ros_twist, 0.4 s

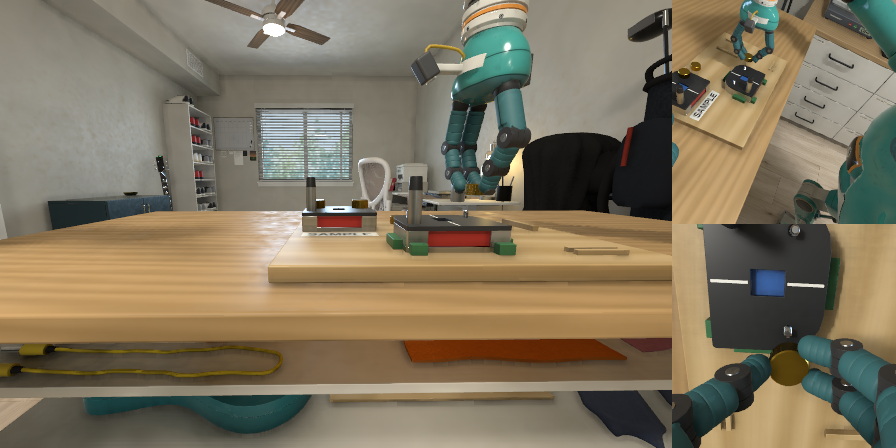R 515 -84 88, 1 0 -100, 95 31 1, 16, tips 0 -16 146, 12 17 147, -12 18 147. L 299 268 323, 29 -84 -46, -86 -44 27, 126, tips 0 75 145, 12 -74 147, -12 -74 147. Base. Camera 180 18 87, 97 19 -17, 19 -98 0

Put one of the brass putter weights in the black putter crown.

right_twist: {linear: {x: 0.000, y: 0.001, z: -0.006}, angular: {x: 0.00, y: 0.00, z: 0.00}}
right_gripper: {position: 0.001}
right_thumb: {thumb_x: 0.000, thumb_y: 0.000, thumb_z: 0.000}
right_index: {index_x: 0.000, index_y: 0.000, index_z: 0.000}
right_middle: {middle_x: 0.000, middle_y: 0.000, middle_z: 0.000}
left_twist: {linear: {x: 0.000, y: 0.000, z: 0.000}, angular: {x: 0.00, y: 0.00, z: 0.00}}
left_gripper: {position: 0.126}
left_thumb: {thumb_x: 0.000, thumb_y: 0.000, thumb_z: 0.000}
left_index: {index_x: 0.000, index_y: 0.000, index_z: 0.000}
left_middle: {middle_x: 0.000, middle_y: 0.000, middle_z: 0.000}
cmd_vel: {linear: {x: 0.000, y: 0.000}, angular: {z: 0.000}}
